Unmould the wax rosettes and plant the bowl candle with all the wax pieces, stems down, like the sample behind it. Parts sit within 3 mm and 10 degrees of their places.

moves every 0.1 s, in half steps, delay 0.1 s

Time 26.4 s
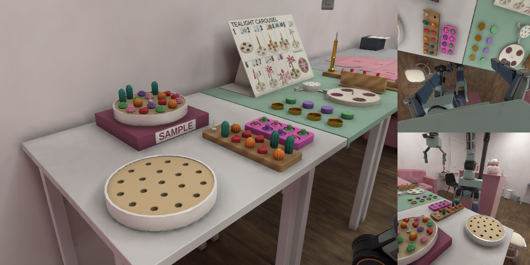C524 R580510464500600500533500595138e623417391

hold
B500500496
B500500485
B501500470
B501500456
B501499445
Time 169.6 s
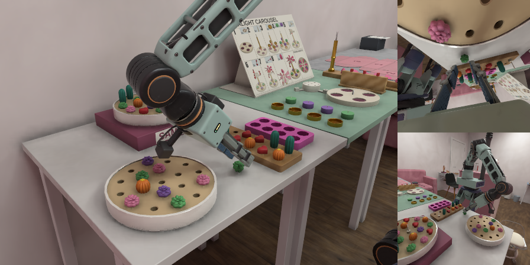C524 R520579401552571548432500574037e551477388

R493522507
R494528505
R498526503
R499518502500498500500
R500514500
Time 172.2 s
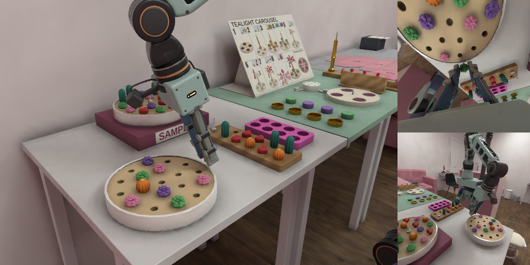C524 R503574395530594517451500587025e557465399

R441480470480528547500
R442484468485528548500
R445486467486528549500
R443490466488528550500
R444494469491528549500
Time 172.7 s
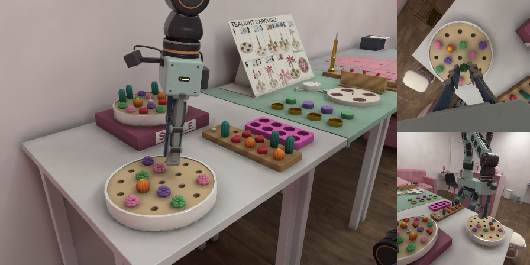C524 R485568386483598496479500598025e567451404

R446500468495526547500
R450502466498524545500
R457506471500522539500
R463510472502518533500
R467510478503516528500
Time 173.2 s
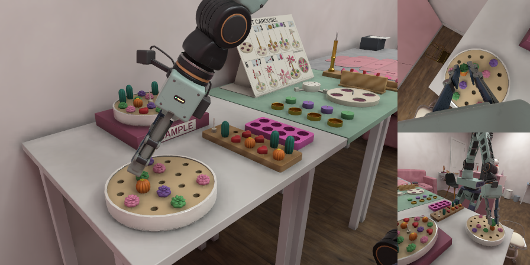C524 R472569377445583500501501600025e569445384

R469512481504514527500
R474514485504512522500
R484514492504508515500
R493512496503504507500
R498508499
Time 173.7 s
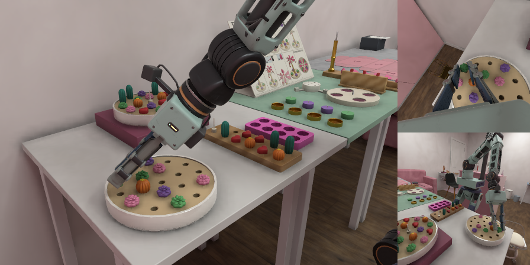C524 R466572373430571507511501599025e568454353

hold
hold
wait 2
R500512500
R500522500502502501500
R500522500
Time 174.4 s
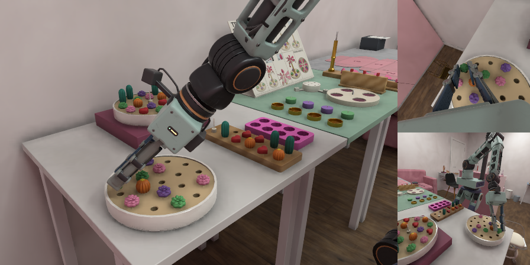C524 R466573373430571508512501599025e568456351

R500516500
R500510500
R500508500
R500506500
R500504500
